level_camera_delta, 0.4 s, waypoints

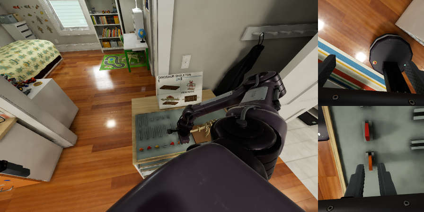R 149 707 312, 0 100 0, -18 0 98, 20. L -447 368 24, 0 100 0, 77 0 64, 110. Base. Head -40 48. Camera 1588, 0 75 67, 100 0 0

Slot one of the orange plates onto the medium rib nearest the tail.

R500518500500500500500 L500500500500500500500 B500500500 E500500
